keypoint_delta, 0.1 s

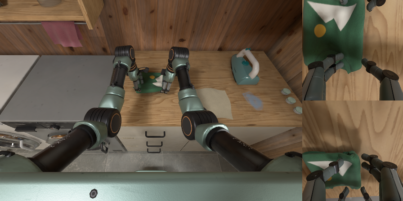R 73 606 487, -21 98 2, -6 1 -100, 42, tips 0 -30 145, 12 29 147, -12 29 147. L -68 605 494, 21 98 2, -3 3 -100, 42, tips 0 30 145, 12 -29 147, -12 -29 147. Base. Head 0 57. Camera 1530, 0 84 54, 100 0 0

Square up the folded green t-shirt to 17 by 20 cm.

R503491500500500496500500505t500500500i500501500m500501500 L497492499500500496500500505t500500500i500500500m500500500 B500500500 E500499
